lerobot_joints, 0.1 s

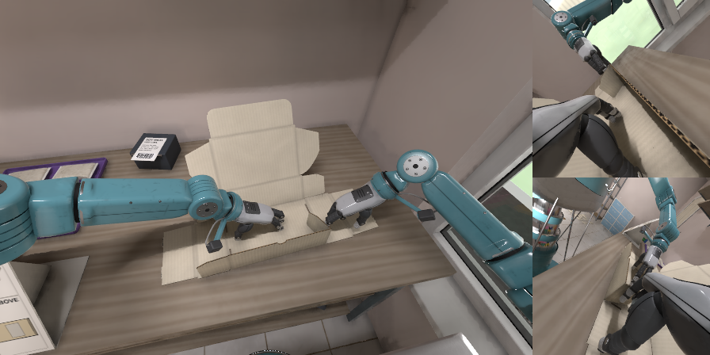R joints 18 45 -11 105 83 -84 -62, 397 -265 48, 1 6 -100, 12 99 6, 47, tips 15 4 125, 15 87 126, 6 44 74. L joints 84 15 -111 89 79 -27 -9, 439 -58 15, 7 -3 -100, -9 100 -3, 96, tips 14 13 122, 21 -106 124, 2 -104 126. Torso joints 302. Base. Head -11 48. Camera 145 -16 557, 66 -13 -74, -20 -98 0
{"right_j1.pos": 17.6, "right_j2.pos": 45.1, "right_j3.pos": -10.9, "right_j4.pos": 105.5, "right_j5.pos": 83.3, "right_j6.pos": -84.4, "right_j7.pos": -61.8, "right_grip.pos": 48, "right_thumb_x.pos": 15.2, "right_thumb_y.pos": 3.5, "right_thumb_z.pos": 124.8, "right_index_x.pos": 15.5, "right_index_y.pos": 86.5, "right_index_z.pos": 126.1, "right_middle_x.pos": 6.4, "right_middle_y.pos": 43.6, "right_middle_z.pos": 74.3, "left_j1.pos": 84.4, "left_j2.pos": 15.4, "left_j3.pos": -110.6, "left_j4.pos": 88.7, "left_j5.pos": 79.3, "left_j6.pos": -27.1, "left_j7.pos": -9.4, "left_grip.pos": 100, "left_thumb_x.pos": 14.3, "left_thumb_y.pos": 13.5, "left_thumb_z.pos": 121.7, "left_index_x.pos": 20.8, "left_index_y.pos": -105.6, "left_index_z.pos": 124.2, "left_middle_x.pos": 1.9, "left_middle_y.pos": -104.3, "left_middle_z.pos": 125.6, "t1.pos": 302.5, "forward.pos": 0.0, "left.pos": 0.0, "turn_left.pos": 0.0, "pan.pos": -11.4, "tilt.pos": 47.8}

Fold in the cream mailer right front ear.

{"right_j1.pos": 16.8, "right_j2.pos": 42.6, "right_j3.pos": -13.3, "right_j4.pos": 109.5, "right_j5.pos": 78.7, "right_j6.pos": -83.5, "right_j7.pos": -57.6, "right_grip.pos": 55, "right_thumb_x.pos": 15.2, "right_thumb_y.pos": 3.3, "right_thumb_z.pos": 124.7, "right_index_x.pos": 14.0, "right_index_y.pos": 98.4, "right_index_z.pos": 123.9, "right_middle_x.pos": 6.6, "right_middle_y.pos": 43.6, "right_middle_z.pos": 74.5, "left_j1.pos": 83.5, "left_j2.pos": 14.6, "left_j3.pos": -111.2, "left_j4.pos": 87.4, "left_j5.pos": 80.3, "left_j6.pos": -27.2, "left_j7.pos": -10.8, "left_grip.pos": 92, "left_thumb_x.pos": 14.4, "left_thumb_y.pos": 7.2, "left_thumb_z.pos": 123.2, "left_index_x.pos": 20.7, "left_index_y.pos": -105.7, "left_index_z.pos": 124.6, "left_middle_x.pos": 4.8, "left_middle_y.pos": -103.2, "left_middle_z.pos": 126.6, "t1.pos": 301.1, "forward.pos": 0.1, "left.pos": 0.1, "turn_left.pos": 0.0, "pan.pos": -11.3, "tilt.pos": 47.8}
